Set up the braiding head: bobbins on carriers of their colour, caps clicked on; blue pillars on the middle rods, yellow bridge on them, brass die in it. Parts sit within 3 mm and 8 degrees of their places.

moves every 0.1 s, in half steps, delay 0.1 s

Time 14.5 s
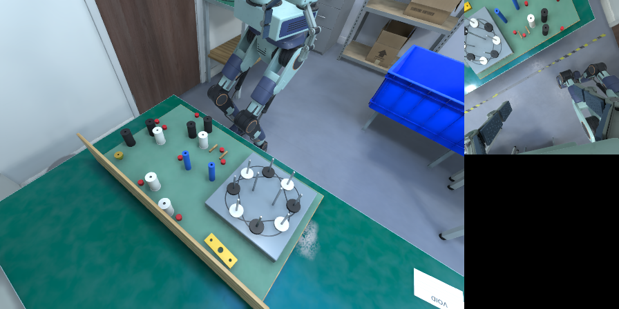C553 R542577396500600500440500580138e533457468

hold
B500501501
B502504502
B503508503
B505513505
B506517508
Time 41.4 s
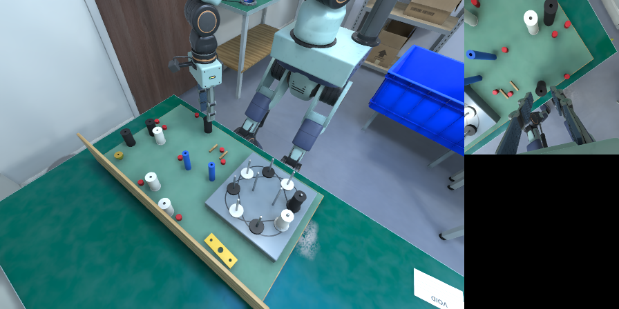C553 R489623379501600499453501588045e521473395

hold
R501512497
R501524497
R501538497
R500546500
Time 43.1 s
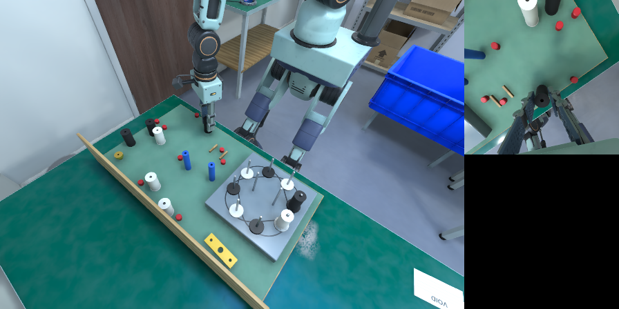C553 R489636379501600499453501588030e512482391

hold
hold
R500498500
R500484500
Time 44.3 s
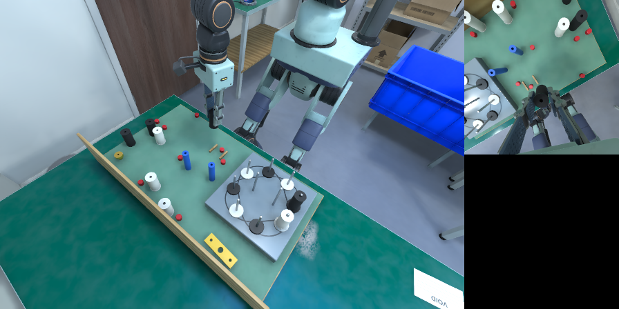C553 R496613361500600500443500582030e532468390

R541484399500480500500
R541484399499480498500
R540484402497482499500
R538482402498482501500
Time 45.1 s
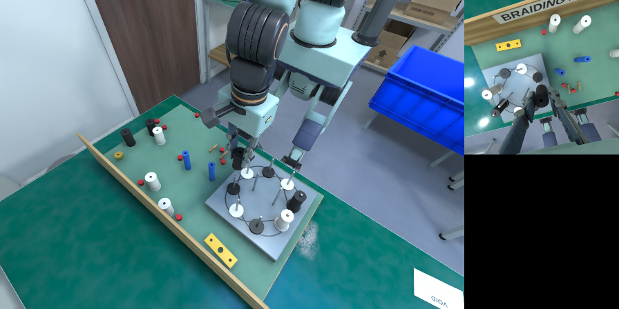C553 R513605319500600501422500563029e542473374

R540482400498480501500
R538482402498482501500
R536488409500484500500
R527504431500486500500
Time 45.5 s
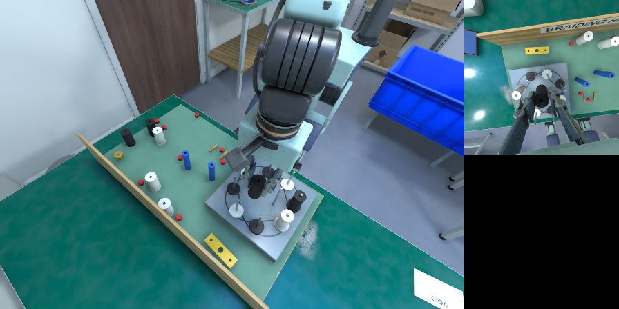C553 R522601295500600501413500550029e545481362

R519522456498490501500
R507526478
R502522493
R498514501
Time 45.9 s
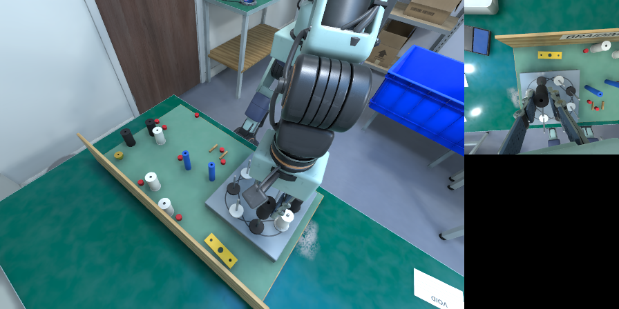C553 R525606289500600500411500546029e545486357

R499508503
hold
R500502500
hold
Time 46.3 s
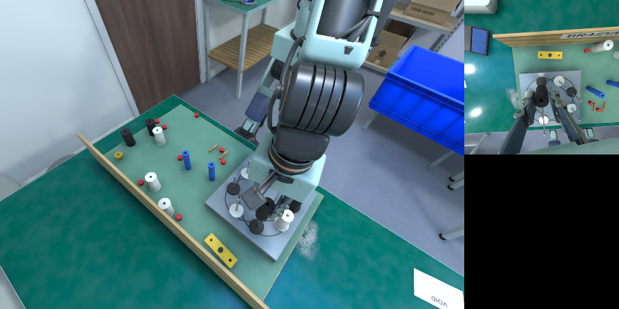C553 R525607289500600500411500546029e545486357

hold
R500506500
R500514500
R500520500
R500522500
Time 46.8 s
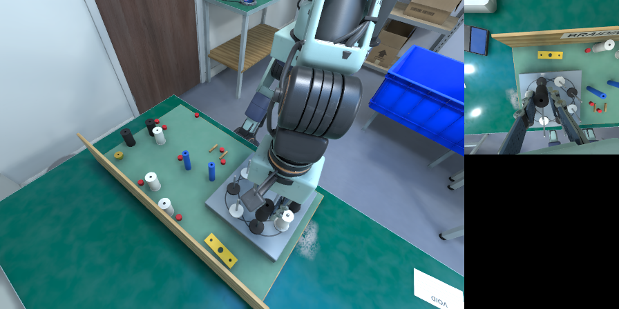C553 R525609289500600500411500546029e545487356

R498536501
R498554501
R500564500
R500560500
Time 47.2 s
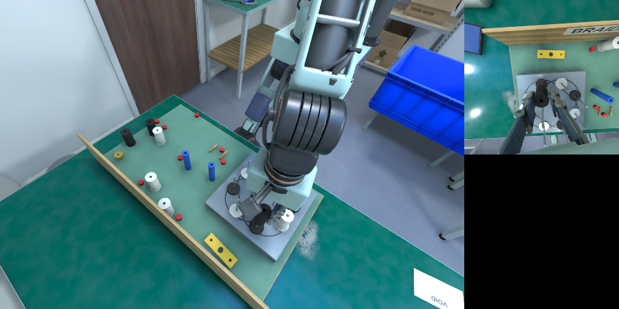C553 R525617289500600500411500546029e544491353

R500546500
R500528500
R500512500
hold
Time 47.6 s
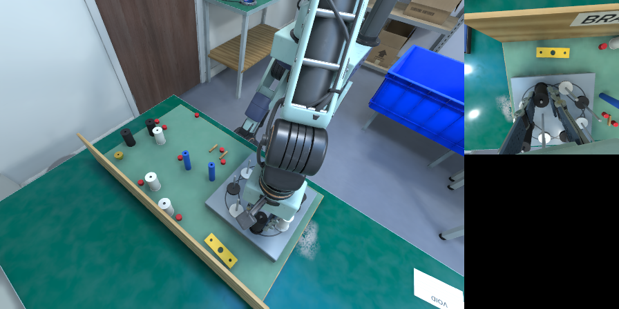C553 R525627289500600500411500546029e543497350

hold
R500488500
R500474500
R500460500
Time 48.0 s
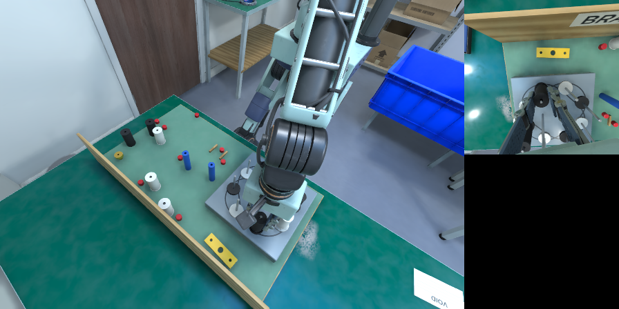C553 R525626289500600500411500546029e543496350

R501456502
R500454500
R500454500
R500454500499500498500
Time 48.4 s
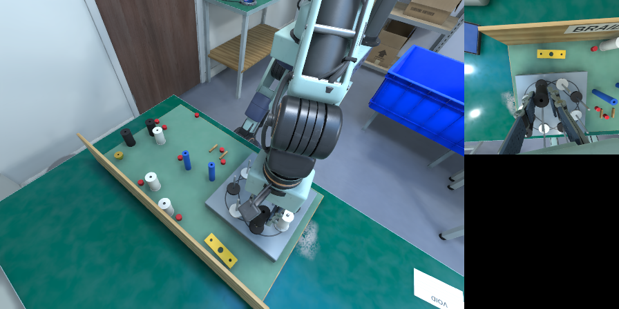C553 R525615289500600500411500546029e544490354

R500458500
R500466500
R500476500
R500484500
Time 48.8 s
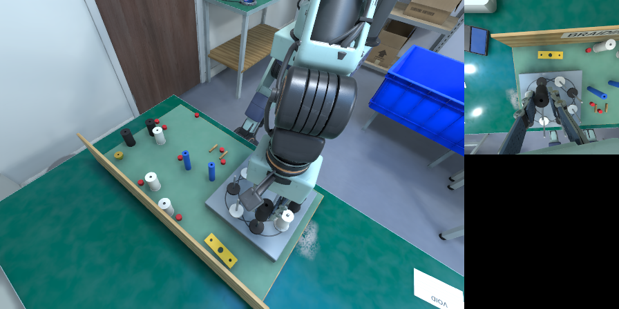C553 R525608289501600500411501546029e545486357

R500492500
hold
R500498500
hold
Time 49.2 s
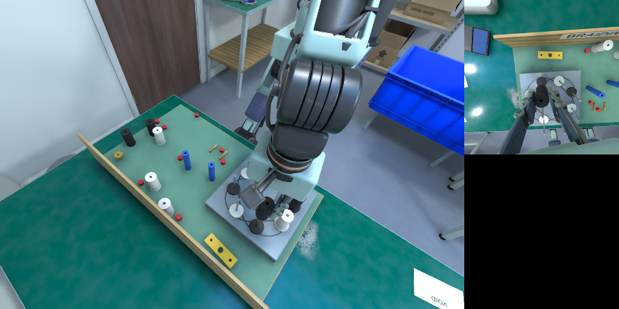C553 R525606289501600500411501546029e545485358

hold
R500506500501500502500
R502514499
R502518499
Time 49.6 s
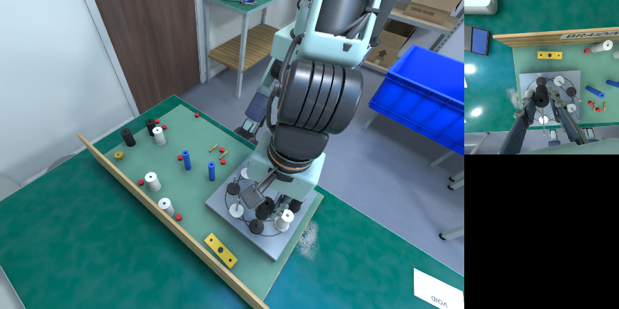C553 R525607289500600500411500546029e545486357

R500518500499500503500
R498520501
R500524500
R500542500
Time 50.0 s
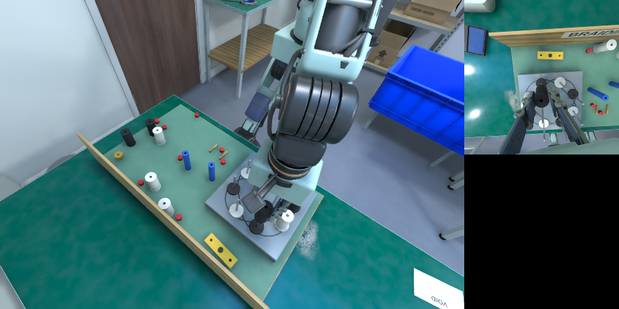C553 R525611289499600500411499546029e545487356

R500558500
R500560500
R500552500
R500536500
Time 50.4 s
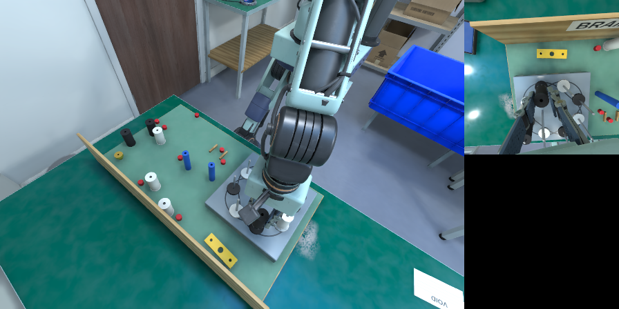C553 R525623289499600500411500546029e544493352

R500522500
R500508500
R500502500
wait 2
R500488500
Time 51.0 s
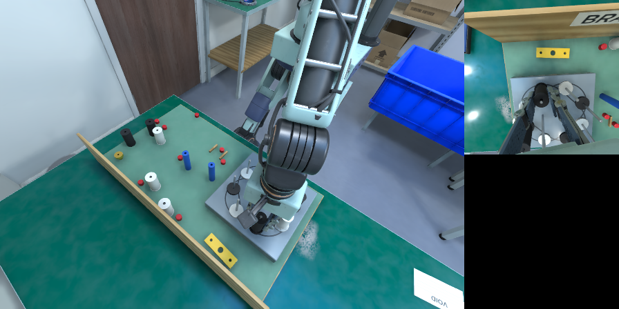C553 R525627289499600499411499546029e543496350

R500472500
R500460500
R500458500
R500456500
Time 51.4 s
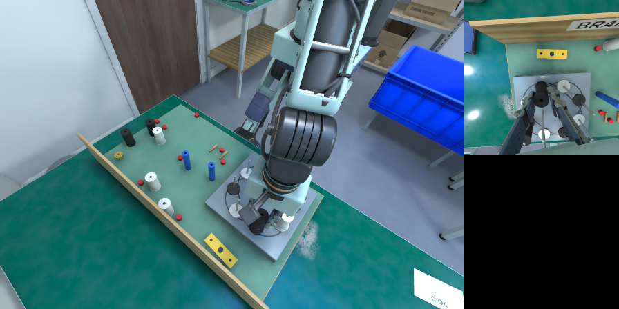C553 R525620289499600499411499546029e544492353

R501456502
R501456502
R500458500502500499500
R500466500
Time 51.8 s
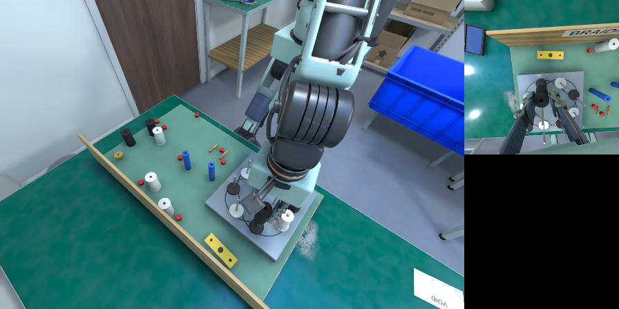C553 R525612289499600500411499546029e545488355

R500476500
R500486500
R500492500
hold
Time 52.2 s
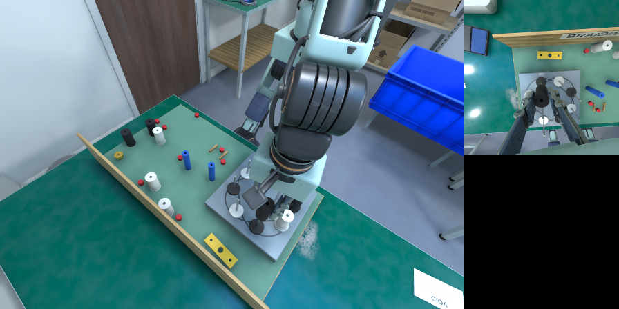C553 R525607289499600500411499546029e546486357

hold
hold
R499506498
R499512498498500501500
R500516500
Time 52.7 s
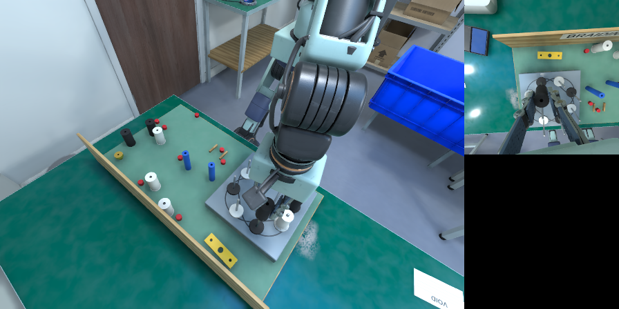C553 R525608289499600500411499546029e546486357

R500516500
R500520500
R500528500
R500544500
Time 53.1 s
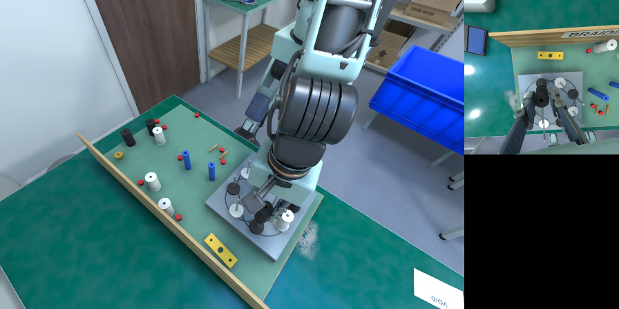C553 R525612289499600499411499546029e545487356

R500558500
R500560500
R500548500
R500532500
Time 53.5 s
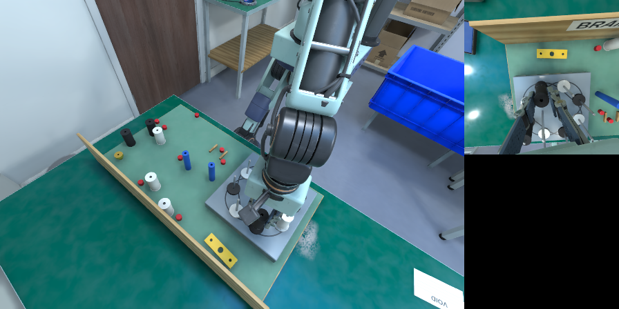C553 R525623289499600500411499546029e544493352

R500520500
R500510500
hold
hold
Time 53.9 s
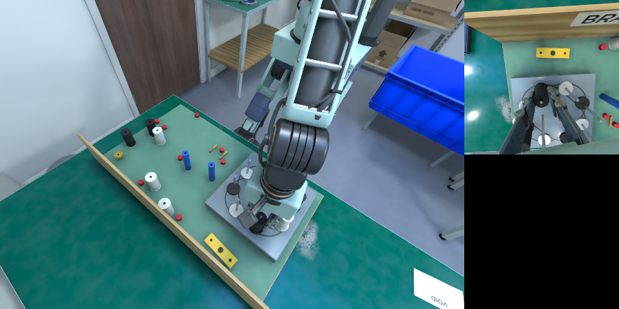C553 R525627289499600499411500546029e543496350

R500486500
R500472500
R500462500
R500458500
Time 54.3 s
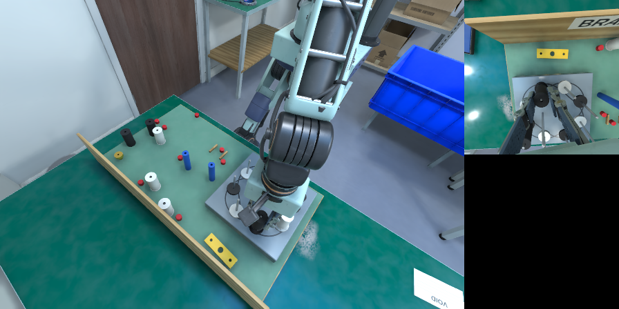C553 R525623289499600499411500546029e544494351

R500456500
R501456502
R501456502
R500458500
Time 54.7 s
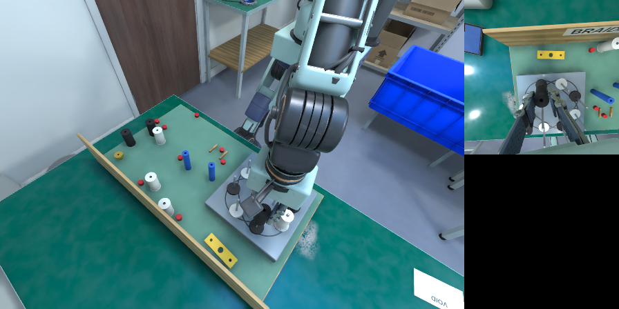C553 R525614289499600499411500546029e545489354

R500468500
R500476500
R500484500
R500492500
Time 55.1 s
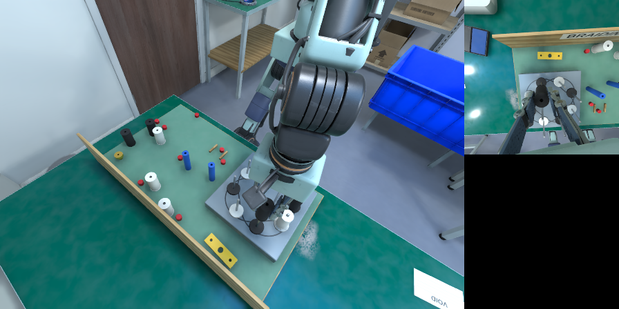C553 R525607289499600499411499546029e546485357

hold
hold
R500506500
R500512500
R499516498503500501500
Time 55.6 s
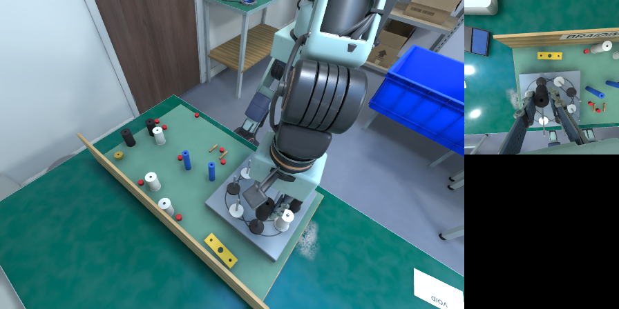C553 R525607289499600499411499546029e546485357

R500518500
R500520500
R500524500
R500544500
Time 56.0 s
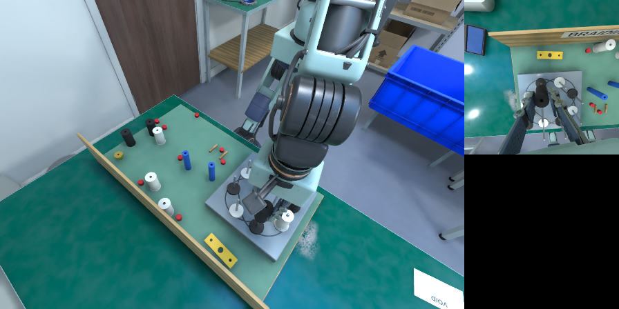C553 R525612289499600500411499546029e546488355

R500560500
R500560500
R500548500
R500532500
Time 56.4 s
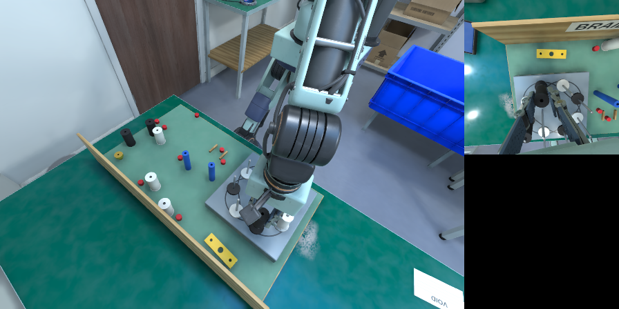C553 R525622289499600500411499546029e545493351

R500522500
R500510500
hold
hold
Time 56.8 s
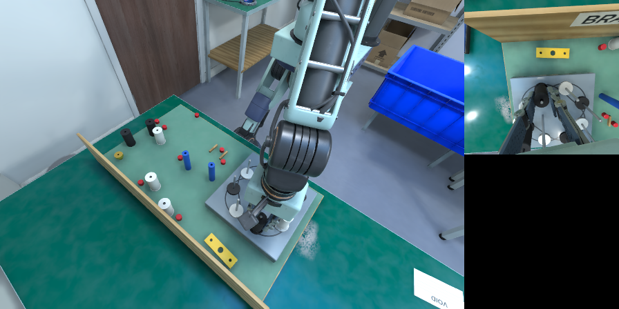C553 R525627289499600500411499546029e544497349

R500500500500500500515
hold
hold
hold
R500498500
